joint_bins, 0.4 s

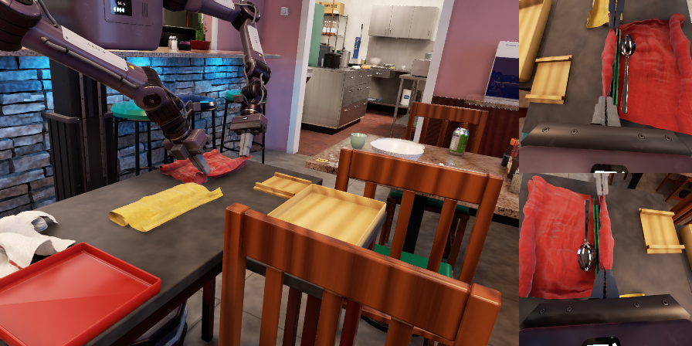R joints 62 39 -108 109 -23 -24 -138, 382 19 42, 21 53 -82, 97 1 26, 2. L joints 65 75 -110 112 -22 1 -159, 386 210 49, 23 -53 -82, -96 0 -27, 2. Torso joints 809. Base. Camera 987 -743 379, -47 82 -33, 85 52 8

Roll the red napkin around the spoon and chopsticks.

123 131 121 139 147 106 112 7 118 137 123 141 151 112 110 6 128 128 128 128
